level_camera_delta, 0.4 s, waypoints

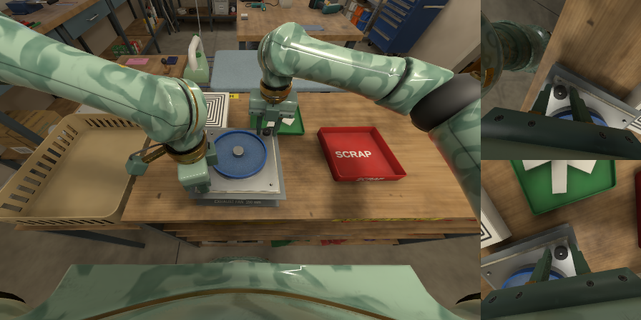R 78 349 332, 0 100 0, 99 0 -13, 36. L -90 348 170, 0 100 0, -26 0 97, 36. Base. Camera 448, 0 84 55, 100 0 0

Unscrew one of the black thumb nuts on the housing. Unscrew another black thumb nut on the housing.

R500500500500614500500 L500501500501614500500 B500500500
